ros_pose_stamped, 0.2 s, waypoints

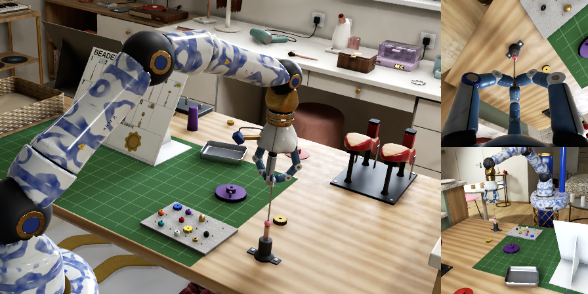R 529 -329 203, 1 -1 -100, 100 1 1, 6, tips 0 -11 130, 10 4 130, -10 6 130. Camera -620 -546 815, 87 26 -42, 32 -95 7
pose: {position: {x: 0.5286, y: -0.3291, z: 0.2029}, orientation: {x: 0.705, y: 0.710, z: 0.000, w: 0.004}}
gripper: {position: 0.0062}
thumb: {thumb_x: 0.0000, thumb_y: -0.0108, thumb_z: 0.1296}
index: {index_x: 0.0104, index_y: 0.0044, index_z: 0.1301}
middle: {middle_x: -0.0095, middle_y: 0.0059, middle_z: 0.1300}

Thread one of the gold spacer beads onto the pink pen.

pose: {position: {x: 0.5282, y: -0.3282, z: 0.1957}, orientation: {x: 0.705, y: 0.710, z: 0.000, w: 0.004}}
gripper: {position: 0.0000}
thumb: {thumb_x: 0.0000, thumb_y: 0.0016, thumb_z: 0.1208}
index: {index_x: -0.0093, index_y: -0.0049, index_z: 0.1141}
middle: {middle_x: 0.0094, middle_y: -0.0030, middle_z: 0.1146}
